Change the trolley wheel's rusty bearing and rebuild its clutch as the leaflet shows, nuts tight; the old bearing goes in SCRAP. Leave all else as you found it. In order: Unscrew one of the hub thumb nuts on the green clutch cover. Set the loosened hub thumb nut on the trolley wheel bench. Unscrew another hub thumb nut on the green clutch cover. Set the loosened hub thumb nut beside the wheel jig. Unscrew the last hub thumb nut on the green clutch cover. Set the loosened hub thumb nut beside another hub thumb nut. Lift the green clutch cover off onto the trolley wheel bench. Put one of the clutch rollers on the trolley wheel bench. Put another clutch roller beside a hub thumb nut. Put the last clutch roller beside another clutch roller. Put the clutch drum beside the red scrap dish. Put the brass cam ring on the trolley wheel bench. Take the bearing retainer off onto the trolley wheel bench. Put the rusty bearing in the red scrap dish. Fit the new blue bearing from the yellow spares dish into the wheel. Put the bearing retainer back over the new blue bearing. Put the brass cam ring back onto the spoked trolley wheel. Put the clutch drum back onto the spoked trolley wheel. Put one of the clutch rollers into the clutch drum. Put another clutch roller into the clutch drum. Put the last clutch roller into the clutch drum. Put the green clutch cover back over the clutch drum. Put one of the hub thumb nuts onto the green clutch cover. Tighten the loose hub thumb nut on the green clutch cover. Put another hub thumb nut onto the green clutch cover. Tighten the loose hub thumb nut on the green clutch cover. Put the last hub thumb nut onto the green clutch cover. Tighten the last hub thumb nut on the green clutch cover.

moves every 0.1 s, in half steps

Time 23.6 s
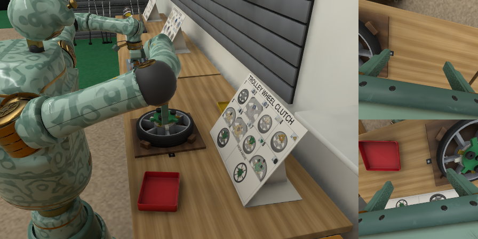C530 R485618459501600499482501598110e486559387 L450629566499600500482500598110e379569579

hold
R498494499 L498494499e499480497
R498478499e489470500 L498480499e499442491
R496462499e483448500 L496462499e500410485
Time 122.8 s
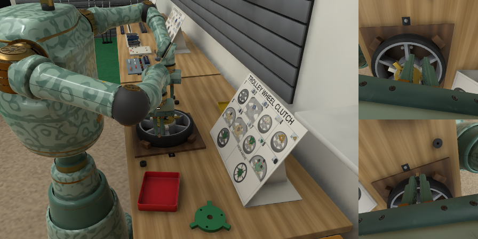C530 R480645466500600501401500487009e469578394 L488642527500600500600500503017e466562591

R490588423497478501500 L502494380500402500500
R494588457498484499500 L501512399499414502500
R496572483500490500500 L500526423497430501500
R496552499 L499536459498458499500
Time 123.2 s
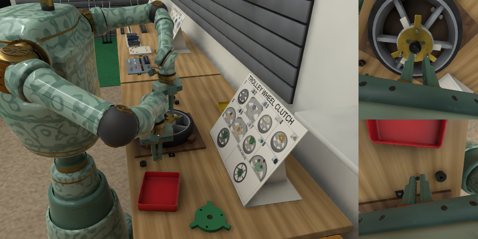C530 R479663455500600500403500475009e464586387 L488644505499600501579500562017e477560570

R497532501 L501540487
R499516502 L500534500
L499522502
L500512500
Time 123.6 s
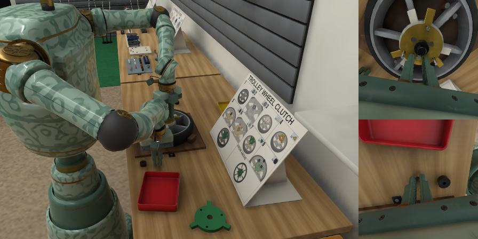C530 R479668455500600500403500475009e463589388 L488651503500600501575500566017e479564567

R498498499 L500504500498500499500
hold
hold
R500502500
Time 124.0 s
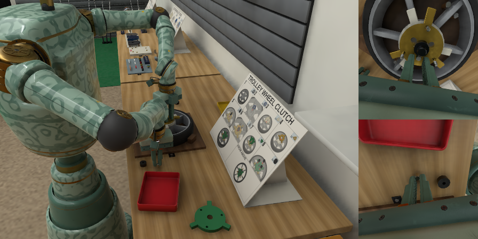C530 R479667455500600500403500475009e463589388 L488651503500600500575500566017e478565568

R500504500
hold
hold
R500502500500500500510
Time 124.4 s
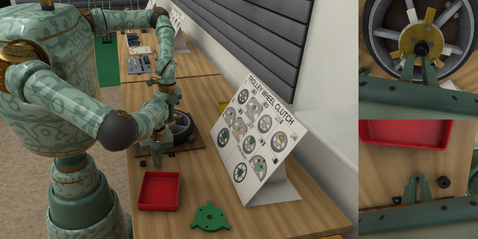C530 R479668455500600500403500475011e463589388 L488651503500600500575500566017e478565568

R500502500500500500509
hold
hold
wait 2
L498500499500500500483
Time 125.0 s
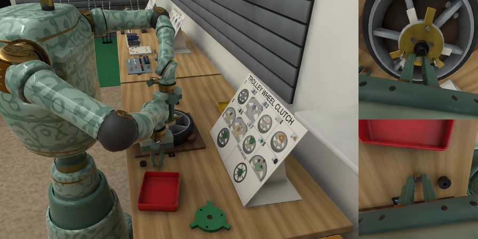C530 R479668455500600500403500475018e463589388 L488651503500600500575500566016e478565568

hold
hold
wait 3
L499484502
L499468502
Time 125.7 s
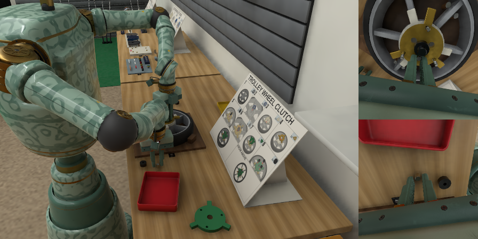C530 R479668455500600500403500475018e463589388 L488650503500600500575500566008e478564568

L498458499
R498496499 L500456506
R498486499e504486500 L507458537
R499468504 L514464572
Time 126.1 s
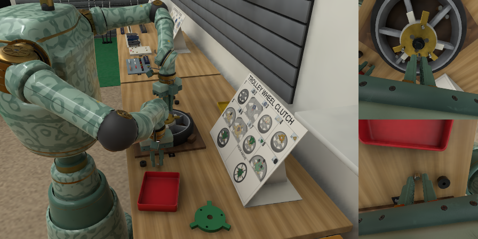C530 R479667455500600500403500475018e464588388 L489641506500600500575500566008e476558572

R501434513500498500500 L519482604
R503406529500496500500 L520502622
R507406565500494500500 L525520626
R508422600500492500507 L526532624
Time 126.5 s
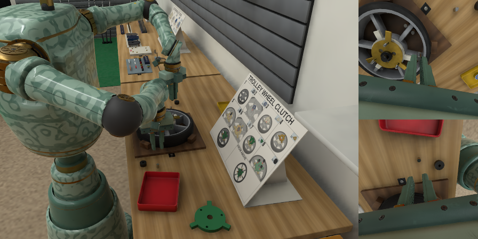C530 R480650462500600500404500472018e468579392 L494641531500600499575501566008e465559592

R510438622500492500500 L525540626
R510452631500492500500 L523546621e449522548
R510468633500494500500 L519566598
R509484630500494500500 L515584571
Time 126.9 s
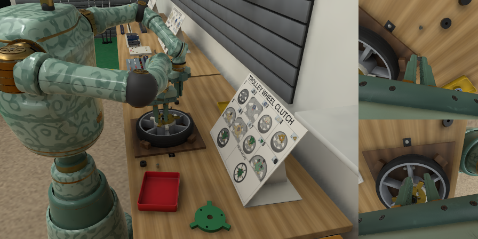C530 R482640489500600499406500467025e475574418 L499652556499600499575501566008e454565603

R509506613502494501500 L509584538
R508524589503496499500 L504572512
R502536548 L501550498
R500538515501498498500 L500532496
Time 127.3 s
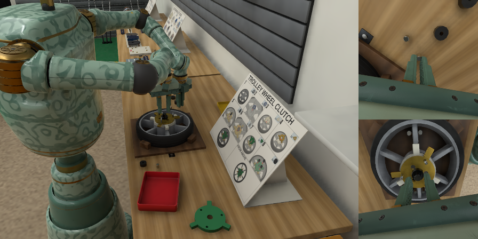C530 R483644508499600499407499464025e473577437 L500667561499600500575500566008e455572601

R501526498 L500516496
hold
hold
hold
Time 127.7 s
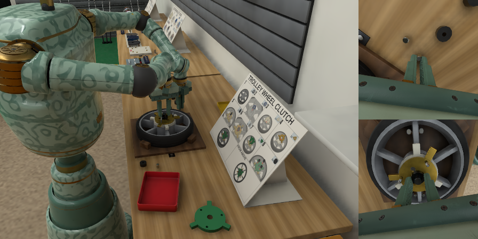C530 R483647508500600499407500463025e472579438 L500669561500600500575500566008e456573601

L498500499
L498502499
hold
L500504500
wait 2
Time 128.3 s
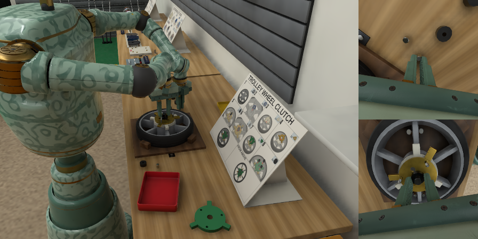C530 R483647508500600499407500463025e472579438 L500669561500600500575500566008e456574601

L500504500500500500510
L500504500500500500509
hold
hold
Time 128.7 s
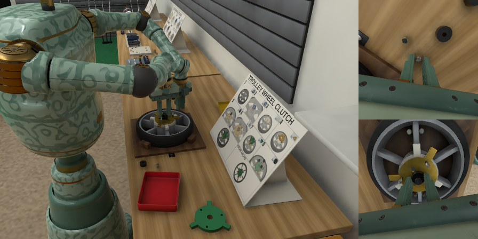C530 R483647508500600499407500463025e472579437 L500670561500600500575500566017e456574600

hold
L498498499
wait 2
R498498499500500500476
hold
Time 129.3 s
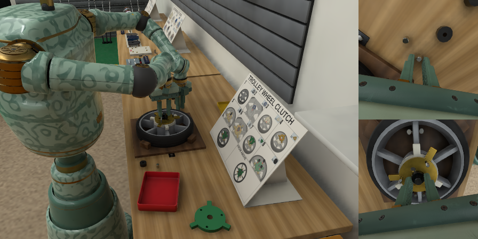C530 R483647508500600499407500463015e472579437 L500670561500600500575500566017e456574601

hold
hold
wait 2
R500478500
R500456500 L500496500
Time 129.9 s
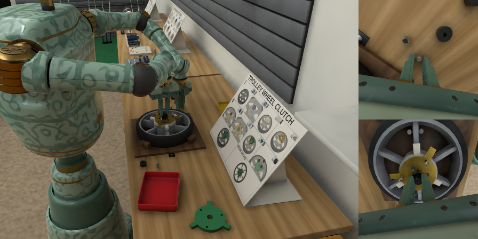C530 R484644508500600500407500463015e472578437 L500670561500600500575500566017e456574601

R500444500 L498484499
R500442496 L499468497
R506446464 L498440495
R512460425 L493418484
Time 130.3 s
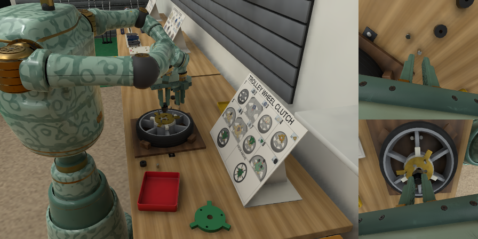C530 R484634505500600499407500463015e474571433 L500663560500600500575500566017e454571602

R517482393502500501500 L485412455e499458504
R519504372 L477418428500500500540e515456489
R519522365 L471434409500500500540
R520532368 L467450399501500503540
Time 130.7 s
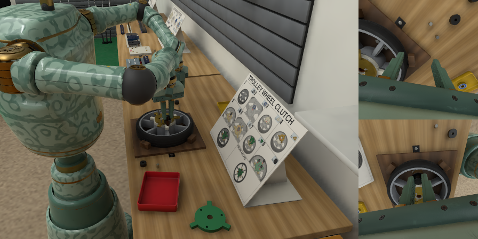C530 R489634477500600501407500463015e474570409 L495645544501600500575500567072e456562601

R520538368 L465466394501500503537
R520544374 L466478390
R516564394498500499500 L465488387
R510584420 L465498392
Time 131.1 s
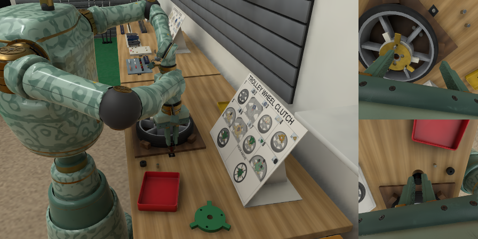C530 R492646452500600500407500463015e467574388 L488641520500600501574500567094e469558587

R505586455 L469514410
R500574483 L478528431
R499552497 L487542463
R497532501 L496548488
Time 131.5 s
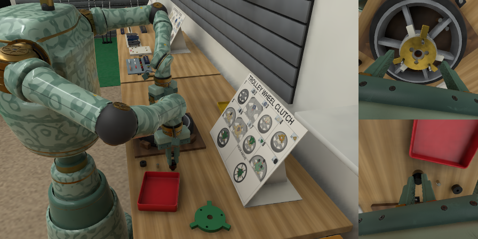C530 R493661448500600500407500463015e464582386 L484648508500600501574500567094e476561573

R499514502 L500540500
L499530502
L497516501
hold
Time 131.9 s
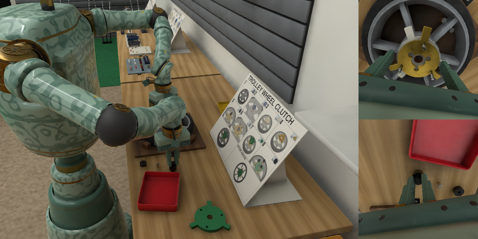C530 R493662448500600500407500463015e464584386 L484653508500600500575500567094e477566572

hold
hold
R497502501
hold
R498504499
L500500500
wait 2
R500504500500500500510
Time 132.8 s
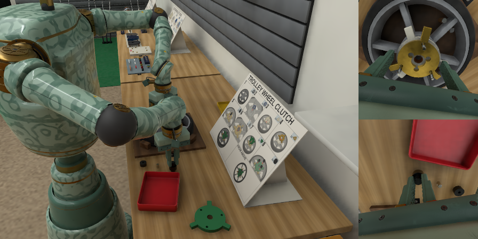C530 R493662448500600500407500463015e464584386 L484653508500600500575500567094e477566573

hold
hold
hold
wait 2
L500498500500500500460
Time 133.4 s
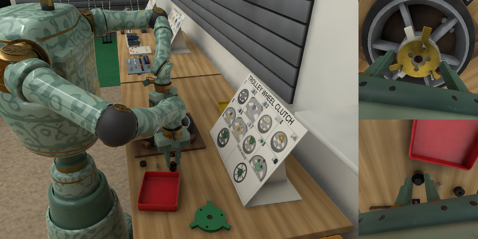C530 R493663448500600500407500463025e464584386 L484653508500600500575500567094e477566573

L500498500500500500460
L500500500500500500460
L498500499500500500490
L498500499500500500490
L498500499500500500490
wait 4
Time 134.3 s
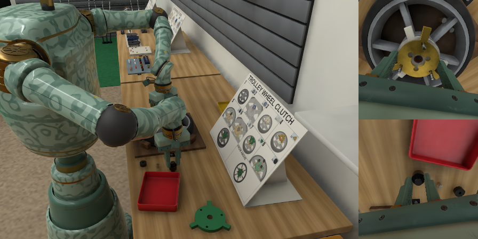C530 R493663448500600500407500463025e464584386 L484653508500600500575500567081e477566573

L500484500
R497496501 L500466500
R497482501 L500456500
R499462504 L498454506
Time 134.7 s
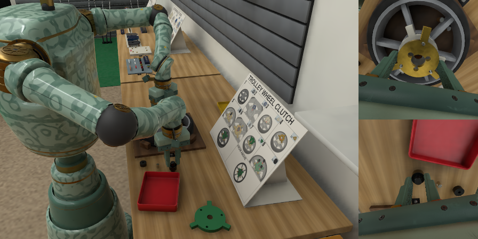C530 R493661449500600500407500463025e464583386 L484648508500600500575500567081e476562573

R498440516500504500500e511462504 L489454532
R494428536500508500500 L481462565
R487432570499508502500 L472478599
R483446597499508502540 L467494620500500500500
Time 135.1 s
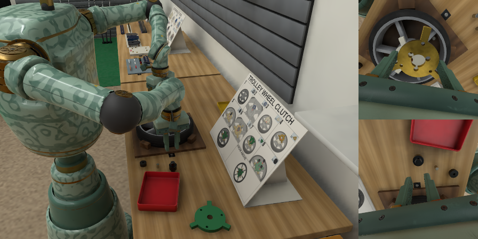C530 R492648456500600500405500467025e468576390 L480640520500600500575500567081e469557587

R481456609500508500540 L466508629
R480462610500508500540 L464518628
R482472611500508500538 L464524623
R481484613500508500500 L465530622
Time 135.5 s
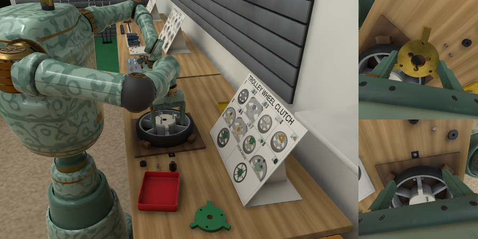C530 R488640480500600499404500473103e474574410 L473644548500600499575500567081e445562609

R478492614500508500500 L464534623
R480500610502508501500 L467540622
R482514594503506499500 L472560603
R488530568501506498500 L479580575
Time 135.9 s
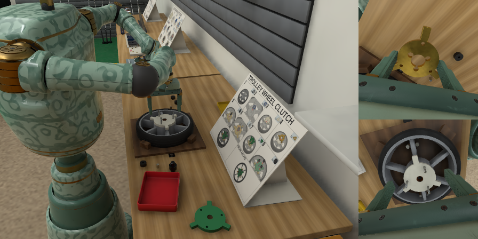C530 R484640503500600499402499479103e474576432 L467654573500600499575501567081e421567619

R495548535 L488582541
R500558511 L496570516e519516495
R501554498 L499550502e522518494
R499542497 L498532499
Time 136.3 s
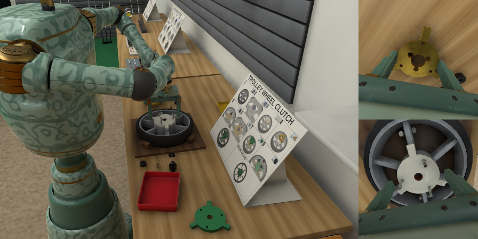C530 R484651508500600499402500480103e471583438 L465669578499600500575500566081e423571618

R499522497 L500514500
hold
L498498499498500499500
hold
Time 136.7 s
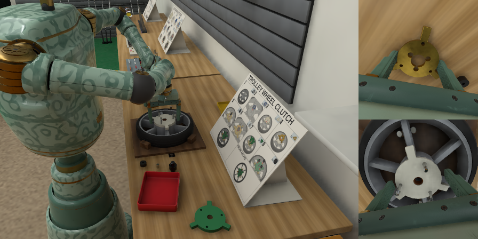C530 R484654508500600500402500480103e471585438 L465671578500600500575500566081e424571618

hold
L499500497
L501502498
hold
L500504500
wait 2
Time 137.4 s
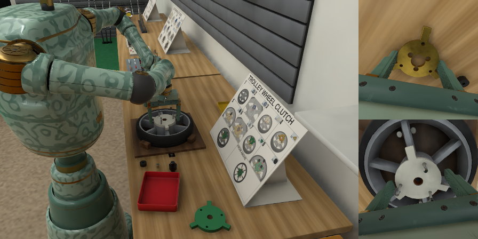C530 R483654508500600500402500480103e471585438 L465671578500600500575500567081e424571618

L500504500500500500511
hold
hold
hold
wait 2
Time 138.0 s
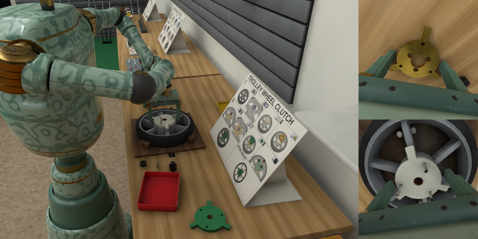C530 R484654508500600500402500480103e471585438 L465672578500600500575500567092e425571618

R500500500500500500460
R500500500500500500460
R497500501500500500460
R497500501500500500490
R498500499500500500490
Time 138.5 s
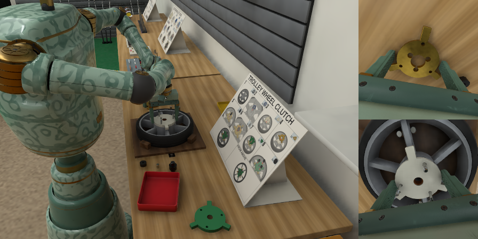C530 R483654508500600500402500480089e471585438 L465672578500600500575500567092e425571618

R500500500500500500490
hold
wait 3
R500478500 L498474499
R500456500 L498446499
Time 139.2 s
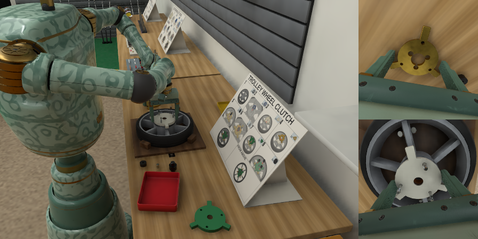C530 R484652508500600500402500480089e471584438 L465670578500600500575500567092e423571618

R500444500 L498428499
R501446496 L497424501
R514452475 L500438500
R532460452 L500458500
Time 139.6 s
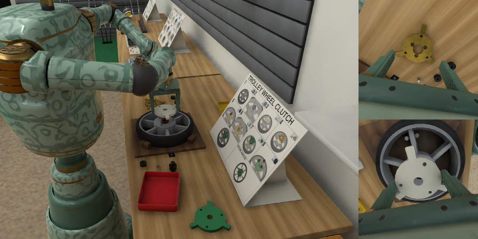C530 R486640505500600500402500480089e473577435 L465654578501600499575500567092e415568620

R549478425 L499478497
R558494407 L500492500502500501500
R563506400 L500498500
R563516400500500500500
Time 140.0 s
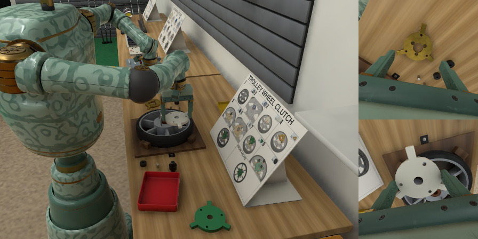C530 R498639485500600500402500480089e475574419 L465652578500600500575500567092e414568620

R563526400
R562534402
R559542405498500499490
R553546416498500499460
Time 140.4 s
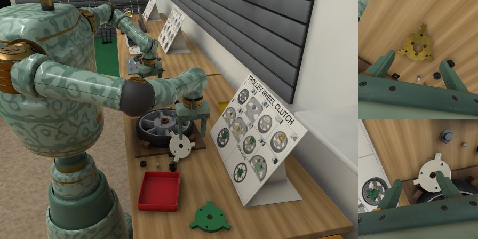C530 R511647465500600500402500480056e473577406 L465652578500600500575500567092e414568620

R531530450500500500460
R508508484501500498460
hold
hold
